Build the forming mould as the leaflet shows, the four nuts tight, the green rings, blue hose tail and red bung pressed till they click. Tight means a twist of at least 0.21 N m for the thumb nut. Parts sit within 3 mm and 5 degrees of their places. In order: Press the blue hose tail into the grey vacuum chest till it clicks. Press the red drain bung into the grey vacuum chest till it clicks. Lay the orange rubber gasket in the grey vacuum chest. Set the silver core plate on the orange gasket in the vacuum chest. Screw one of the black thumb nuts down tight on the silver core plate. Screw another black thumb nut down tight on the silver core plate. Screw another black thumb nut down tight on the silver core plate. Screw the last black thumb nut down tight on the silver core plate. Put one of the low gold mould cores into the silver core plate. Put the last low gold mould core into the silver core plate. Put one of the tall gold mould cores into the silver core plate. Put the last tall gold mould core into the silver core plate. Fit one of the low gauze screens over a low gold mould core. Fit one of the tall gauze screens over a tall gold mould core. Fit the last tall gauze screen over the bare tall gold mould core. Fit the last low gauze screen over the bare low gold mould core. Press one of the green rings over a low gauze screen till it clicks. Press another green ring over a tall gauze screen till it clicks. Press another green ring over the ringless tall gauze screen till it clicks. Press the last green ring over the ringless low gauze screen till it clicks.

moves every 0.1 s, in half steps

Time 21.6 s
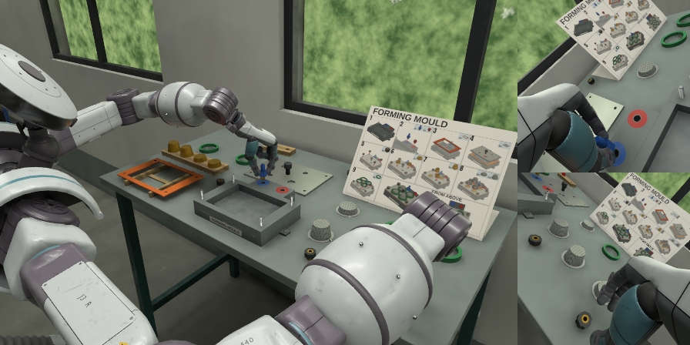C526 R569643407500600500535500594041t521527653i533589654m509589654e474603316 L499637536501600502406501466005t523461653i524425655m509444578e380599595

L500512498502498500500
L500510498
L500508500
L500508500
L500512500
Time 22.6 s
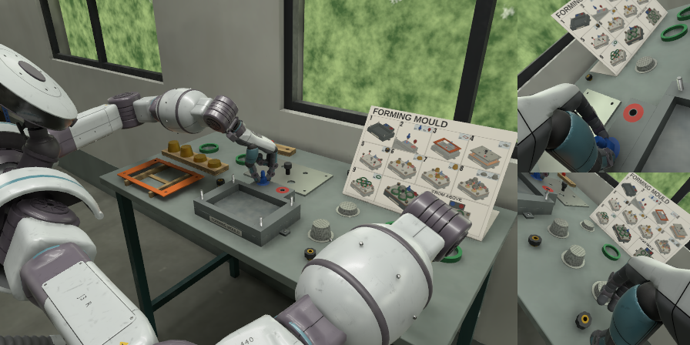C526 R569643407500600500535500594041t521527653i533589654m509589654e474603316 L499643536501600502406502465005t523460653i524425655m509444578e380603595

L500512500
L500512500
hold
L500510498
hold
L502500500500500500500t505466486i506535484
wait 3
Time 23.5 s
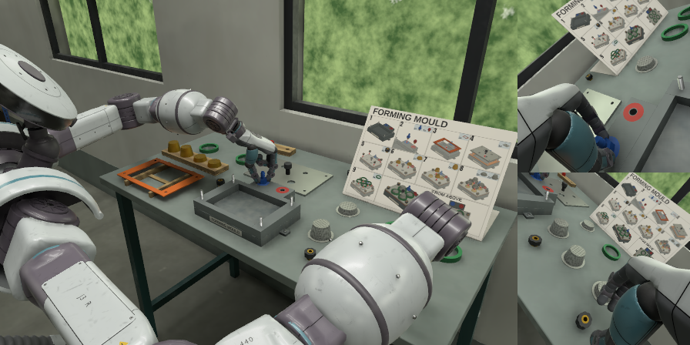C526 R569642407500600500535500594041t521527653i533589654m509589654e474603316 L499643536502600502407502464005t523461653i525425655m509444578e380603595

hold
L500500500
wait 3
Lt503477492i503524491
Lt501494499i501506499
Lt500501500i500499500
hold
Lt500500499i500500499
Lt500500499i500500499
Lt500503500i500497500
Lt500506500i499493500m500501505
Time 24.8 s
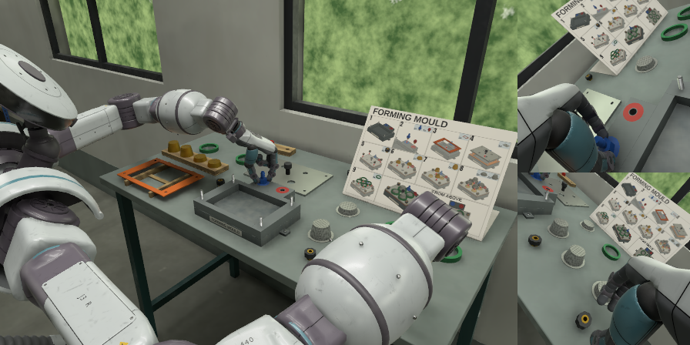C526 R569643407500600500535500594041t521527653i533589654m509589654e474603316 L499643536502600502406502465010t522464653i525421655m509444578e380603595

Li498494500m500502509
Lt499503501m500501511
L500496500t499500501i499500500
L500480498500500502500m500500503
L500458498t500499500m500500503
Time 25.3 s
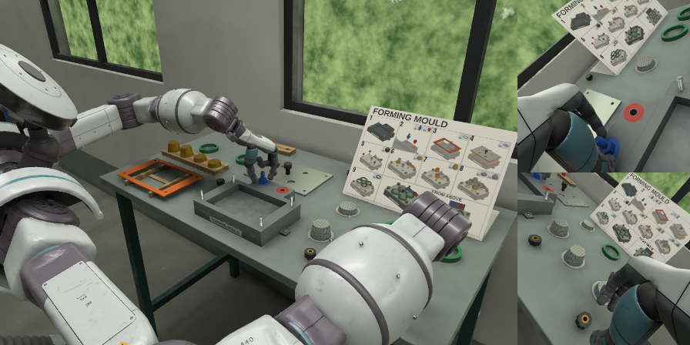C526 R569643407500600500535500594041t521527653i533589654m509589654e474603316 L499642536501600502406502465017t521468654i523416655m509446590e380603595

L500434500
L501424510t500502500i500498500m500499503e498456498
L502436534
L505454566
L507474602
